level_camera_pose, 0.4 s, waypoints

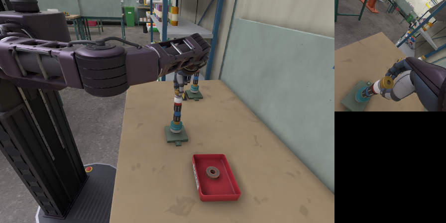R 55 289 583, 0 100 0, -17 0 99, 25, tips 13 20 104, 20 58 106, 5 58 105, -8 34 55, -18 33 50. Camera 506, 2 55 84, 100 -3 0
R514572396500600500483500599025t500500500i500500500m500500500r500500500l500500500

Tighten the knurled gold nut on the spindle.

R514572396500600499475501597009t500511498i499494499m500495498r500500498l500500499
